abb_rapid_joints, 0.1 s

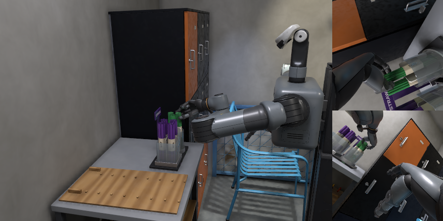R joints -20 102 -67 137 -89 -85 145, 292 -271 62, 78 1 -62, 62 0 78, 96, tips 17 -13 122, 29 106 123, 6 107 125, -18 107 121. L joints 72 35 -81 117 1 -90 21, 570 -35 201, 76 53 -37, -57 82 -1, 25, tips 17 -26 124, 25 -68 124, 6 -67 124, -14 -43 57. Torso joints 607. Base. Camera 136 1256 663, 35 -89 -30, -93 -36 -4
T_ROB_R: MoveAbsJ [-19.7,101.6,-67.5,136.8,-89.0,-85.1,145.5], vmax, fine, tool0;
T_ROB_R: g_MoveTo 96.0;
T_ROB_R: Set_thumb [16.9,-12.7,121.9];
T_ROB_R: Set_index [29.1,106.0,123.5];
T_ROB_R: Set_middle [5.6,107.0,124.6];
T_ROB_R: Set_ring [-18.0,106.8,121.1];
T_ROB_L: MoveAbsJ [71.6,34.5,-81.3,116.6,0.7,-90.1,21.1], vmax, fine, tool0;
T_ROB_L: g_MoveTo 25.3;
T_ROB_L: Set_thumb [17.0,-25.6,123.7];
T_ROB_L: Set_index [25.4,-67.8,124.3];
T_ROB_L: Set_middle [5.6,-67.2,124.5];
T_ROB_L: Set_ring [-13.5,-42.7,56.8];
Set_torso [606.7];
Set_base [0.0,0.0,0.0];

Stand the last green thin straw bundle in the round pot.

T_ROB_R: Set_thumb [16.8,-12.7,121.9];
T_ROB_L: MoveAbsJ [71.5,34.5,-81.5,116.5,0.6,-90.0,21.2], vmax, fine, tool0;
T_ROB_L: g_MoveTo 10.9;
T_ROB_L: Set_thumb [18.0,-31.6,121.7];
T_ROB_L: Set_index [25.4,-64.8,123.3];
T_ROB_L: Set_middle [5.6,-64.2,123.5];
T_ROB_L: Set_ring [-13.5,-42.8,56.8];
